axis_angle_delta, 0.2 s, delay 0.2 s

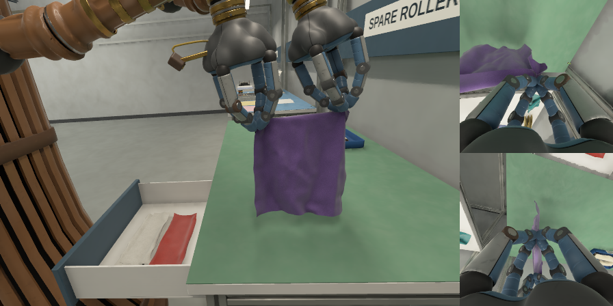R 671 -151 1080, 19 3 -98, 50 86 12, 3, tips 0 -10 176, 10 0 176, 1 12 177, -12 -2 177. L 850 -113 1102, 34 -15 -93, 50 86 4, 5, tips 0 13 179, 11 -1 178, -1 -12 178, -10 1 177. Base. Camera 660 -610 1186, -9 93 -34, 100 7 -7

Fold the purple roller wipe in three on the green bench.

right position: 0.0 0.1 -0.1; rotation: 0.04 0.09 -0.99 0.3; gripper: 0.0; thumb: 0.0 0.7 -0.5; index: -1.3 0.0 -0.8; middle: -0.2 -1.4 -0.9; ring: 1.4 0.2 -0.9
left position: 0.0 0.2 -0.1; gripper: 0.0; thumb: 0.0 -0.5 -0.3; index: -0.6 0.0 -0.3; middle: 0.0 0.7 -0.4; ring: 0.6 -0.1 -0.3
base: 0.0 0.0 0.0
